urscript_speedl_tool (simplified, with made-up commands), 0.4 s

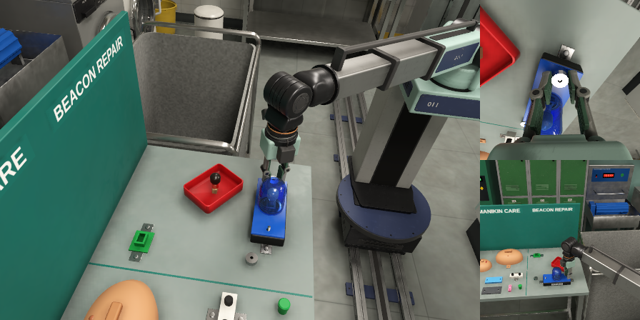R 113 599 592, 0 100 0, 96 0 28, 24. Camera 651, 4 68 74, 100 -6 0

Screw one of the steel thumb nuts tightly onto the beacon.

speedl(in_tool([0.000, 0.000, 0.000, 0.00, -0.01, 2.18]), a=5)
rq_move(212)
